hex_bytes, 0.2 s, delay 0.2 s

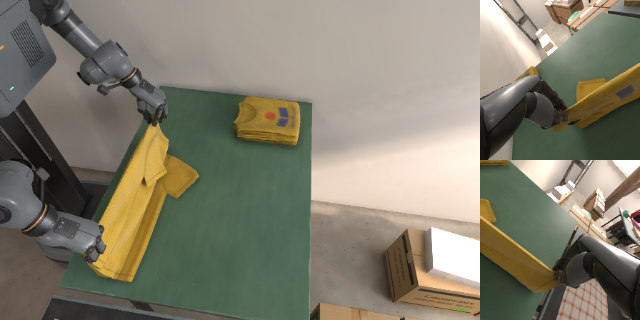R -327 676 290, -13 99 2, 98 13 -14, 0, tips 16 38 124, 24 50 125, 6 50 126, -13 48 121. L -259 676 701, -14 99 1, -98 -14 12, 0, tips 17 -36 124, 24 -51 125, 6 -52 125, -13 -48 121. Base. Camera 858, 1 78 63, 100 -2 0

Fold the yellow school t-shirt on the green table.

7FC7877F77F37FC801FFF8008008008008008008008008008008008008028777F78257F17FDFFF800800800800800800800800800800800800800800800
